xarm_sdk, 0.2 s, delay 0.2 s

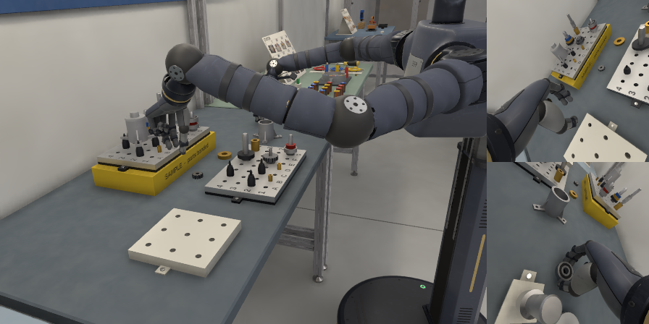R 551 -452 15, 0 0 -100, 51 86 0, 36, tips 15 21 124, 23 72 125, 6 72 125, -10 41 58, -21 41 53. L 690 300 191, 0 0 -100, -70 71 0, 31, tips 15 -23 124, 24 -69 125, 6 -70 125, -10 -40 66, -22 -39 59. Base. Camera 425 1098 504, 13 -91 -40, -99 -12 -4
right.set_servo_cartesian([551.3, -452.5, 15.4, -179.7, -0.2, 149.2])
right.set_gripper_position(320)
right.move_thumb(15.0, 20.9, 124.3)
right.move_index(23.5, 72.4, 125.3)
right.move_middle(6.1, 71.7, 125.3)
right.move_ring(-9.8, 40.7, 58.2)
right.move_little(-21.5, 40.7, 53.0)
left.set_servo_cartesian([689.8, 300.1, 191.5, -180.0, 0.1, -135.6])
left.set_gripper_position(277)
left.move_thumb(15.4, -23.3, 124.2)
left.move_index(23.6, -69.5, 124.8)
left.move_middle(6.4, -69.8, 125.0)
left.move_ring(-9.7, -40.2, 65.7)
left.move_little(-21.7, -39.0, 59.5)
base.move(0.0, 0.0, 0.0)

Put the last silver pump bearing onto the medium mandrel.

right.set_servo_cartesian([528.5, -414.7, 64.0, -179.8, -0.1, 150.9])
right.set_gripper_position(190)
right.move_thumb(15.9, 32.1, 122.4)
right.move_index(22.7, 67.3, 124.5)
right.move_middle(6.2, 67.1, 124.2)
right.move_ring(-9.8, 41.9, 55.9)
right.move_little(-21.5, 41.8, 50.7)
left.set_servo_cartesian([689.9, 300.0, 191.5, -180.0, 0.1, -135.6])
left.move_thumb(15.2, -23.1, 124.2)
left.move_middle(6.4, -69.6, 125.0)
left.move_ring(-9.7, -40.1, 65.2)
left.move_little(-21.5, -39.0, 59.6)
base.move(0.1, 0.0, 0.0)
